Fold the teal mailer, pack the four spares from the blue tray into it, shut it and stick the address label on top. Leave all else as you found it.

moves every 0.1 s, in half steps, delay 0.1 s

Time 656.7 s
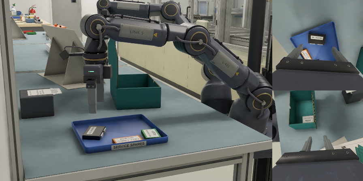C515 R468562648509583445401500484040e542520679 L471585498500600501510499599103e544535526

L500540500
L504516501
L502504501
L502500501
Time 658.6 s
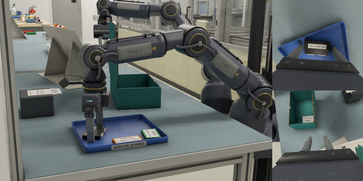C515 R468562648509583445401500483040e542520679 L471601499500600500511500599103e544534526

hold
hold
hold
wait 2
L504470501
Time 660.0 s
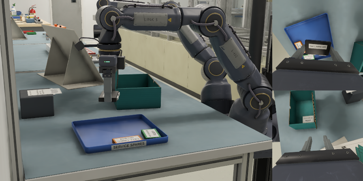C515 R468562648509583445401500483040e541520679 L487575512499600499503501600084e566512534

L604498582501492498500
L599498589501492498500
L590498597501490498500
L560496606501490498500
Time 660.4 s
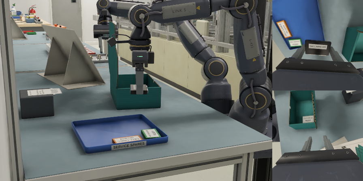C515 R469562648509583445401500483040e541520679 L511574534499600499495501600084e589503535

L525494617503490499500
R502500501 L499496626503490499500
L487502630500490500500e464498551
L481508629500492500500e459500562
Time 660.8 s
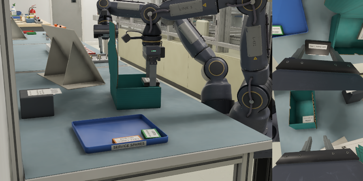C515 R469562648509583445401500483040e541520679 L513574557500600500488500599084e587502541

L481516629502494501500
L483518610
L487516592
L492510558
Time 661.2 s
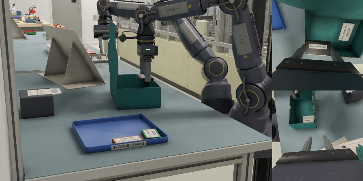C515 R469562648509583445401500483040e542520679 L509578584500600500484500599084e578503554

L498504520
hold
L503498497
hold
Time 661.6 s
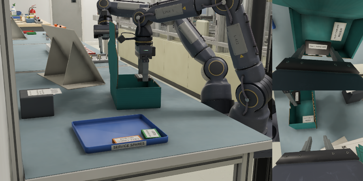C515 R469562648509583445401500483040e542519679 L508579589500600500484500599084e577504556

hold
hold
L501498496
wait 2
L503504499
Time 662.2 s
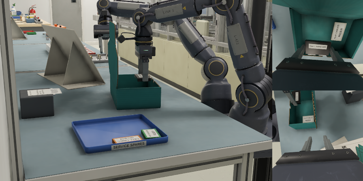C515 R469562648509583445401500483040e542520679 L508579589500600500484500599084e577504555

L503536499
L501570498
L501582498
L501576498
